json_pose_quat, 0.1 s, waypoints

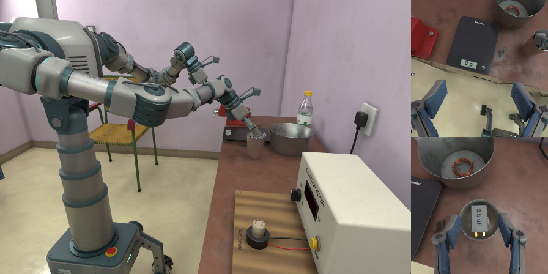R 648 152 116, 61 17 -78, 27 -96 1, 60. L 476 320 208, 56 11 -82, 19 -98 0, 96. Camera 569 -765 459, -11 92 -38, 99 12 0
{"right": {"position": [0.648, 0.152, 0.116], "rotation": [0.043, -0.933, -0.132, -0.331], "gripper": 0.060}, "left": {"position": [0.476, 0.320, 0.208], "rotation": [0.029, -0.949, -0.093, -0.298], "gripper": 0.096}}

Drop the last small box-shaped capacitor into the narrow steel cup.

{"right": {"position": [0.648, 0.152, 0.125], "rotation": [0.042, -0.934, -0.129, -0.331], "gripper": 0.096}, "left": {"position": [0.476, 0.319, 0.209], "rotation": [0.032, -0.949, -0.093, -0.301]}}
